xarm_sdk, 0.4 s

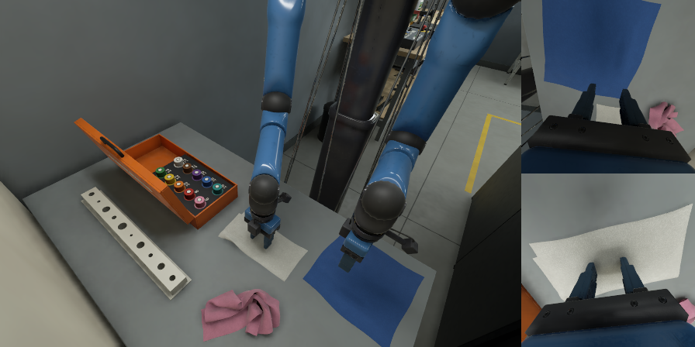R 425 2 19, 0 1 -100, 1 100 1, 44. L 374 244 122, 0 0 -100, 100 0 0, 44. Base. Camera 772 252 701, -58 -44 -69, -63 77 4
right.set_servo_cartesian([424.8, 2.2, 19.2, 179.7, 0.0, 179.7])
right.set_gripper_position(395)
left.set_servo_cartesian([373.8, 244.2, 121.6, -179.7, -0.1, 89.9])
left.set_gripper_position(401)
base.move(0.0, 0.0, 0.0)

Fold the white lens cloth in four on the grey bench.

right.set_servo_cartesian([424.9, 2.1, 17.3, 179.7, 0.0, 179.7])
left.set_servo_cartesian([373.8, 244.1, 121.6, -179.7, -0.1, 89.9])
base.move(0.0, -0.2, 0.0)
